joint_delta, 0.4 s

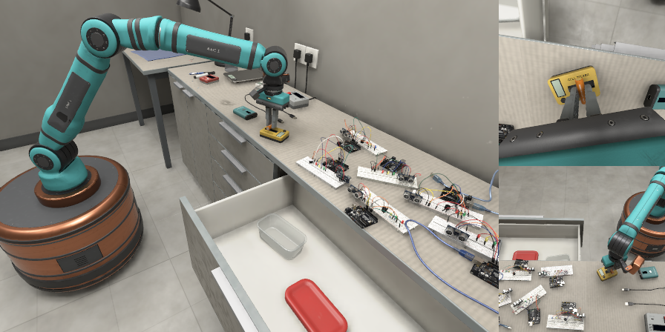R joints -9 34 69 0 78 -57, 963 151 268, -1 0 -100, -91 40 1, 13. Camera 1127 -807 756, -21 79 -57, 97 25 0

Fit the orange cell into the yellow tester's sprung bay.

R501502498499499087487
